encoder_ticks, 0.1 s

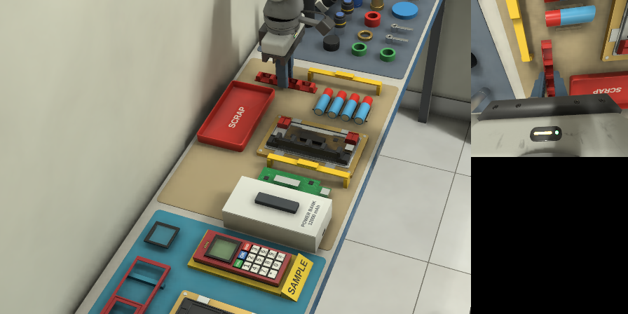R joints 11 46 70 0 64 -6, 710 -121 18, -1 0 -100, 9 100 0, 16. Torso joints 353. Camera 387 948 896, 28 -66 -70, -95 -32 -7
2168,2574,2844,2049,2781,1984,16,353

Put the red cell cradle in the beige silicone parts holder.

2168,2573,2847,2049,2780,1985,29,353
